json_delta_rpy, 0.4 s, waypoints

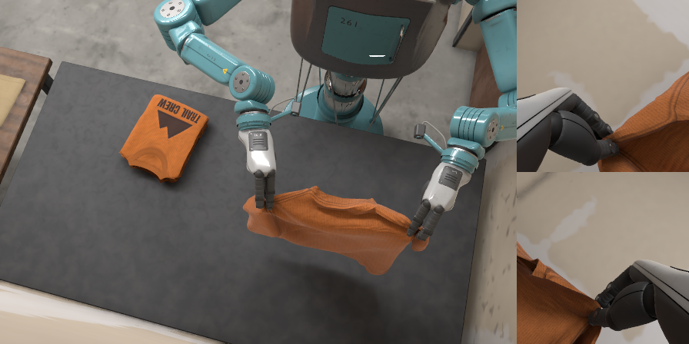R 651 -144 558, 67 17 -72, 70 19 69, 0, tips 16 40 126, 22 52 126, 4 48 125. L 651 142 558, 67 -17 -72, -70 18 -69, 0, tips 16 -36 125, 22 -49 125, 4 -47 125. Base. Camera 901 -85 1528, -30 -8 -95, -21 98 -2

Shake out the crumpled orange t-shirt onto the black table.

{"right": {"position": {"x": 38.9, "y": -0.8, "z": -6.0}, "rotation": {"roll": 2.4, "pitch": -8.0, "yaw": 0.4}, "thumb": {"thumb_x": 4.1, "thumb_y": 42.7, "thumb_z": -23.6}, "index": {"index_x": -4.0, "index_y": -28.6, "index_z": -15.2}, "middle": {"middle_x": 0.7, "middle_y": -13.5, "middle_z": -8.2}}, "left": {"position": {"x": 39.0, "y": 0.6, "z": -6.1}, "rotation": {"roll": -2.3, "pitch": -8.0, "yaw": -0.4}, "thumb": {"thumb_x": 4.5, "thumb_y": -40.3, "thumb_z": -20.9}, "index": {"index_x": -4.9, "index_y": 26.3, "index_z": -14.7}, "middle": {"middle_x": 1.0, "middle_y": 11.7, "middle_z": -7.4}}, "base": {"forward": -0.2, "left": 0.0, "turn_left": 0.0}}
